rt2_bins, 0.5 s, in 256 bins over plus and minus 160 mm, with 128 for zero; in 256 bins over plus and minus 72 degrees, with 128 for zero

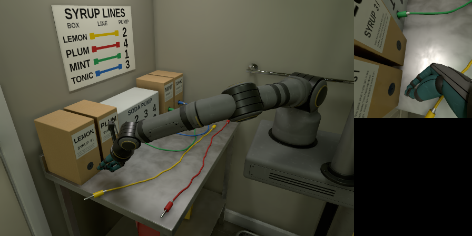R 614 328 55, 78 40 -48, -11 -67 -73, 0, tips 13 34 104, 14 45 106, 5 37 62. Base. Camera 105 769 539, 41 -81 -43, -89 -45 0

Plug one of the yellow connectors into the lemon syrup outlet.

0 112 129 135 101 117 165 222 128 120 128 127 137 128 128 128 128 128 128 128
